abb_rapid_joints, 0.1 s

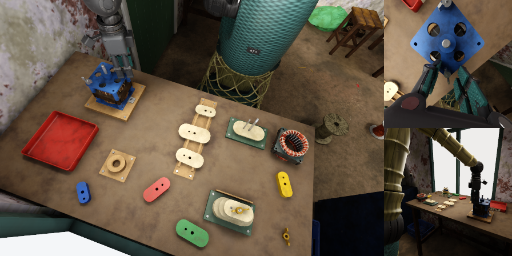R joints 160 -8 -30 115 21 -53 22, 598 -416 140, 1 0 -100, -88 -48 -1, 40. Torso joints 407. Camera 979 -91 642, -44 -7 -89, -32 94 9
MoveAbsJ [160.3,-7.7,-30.1,114.7,20.8,-53.1,21.9], vmax, fine, tool0;
g_MoveTo 39.8;
Set_torso [406.8];

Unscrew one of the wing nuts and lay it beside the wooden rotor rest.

MoveAbsJ [157.3,-12.3,-34.4,114.7,27.7,-55.4,37.6], vmax, fine, tool0;
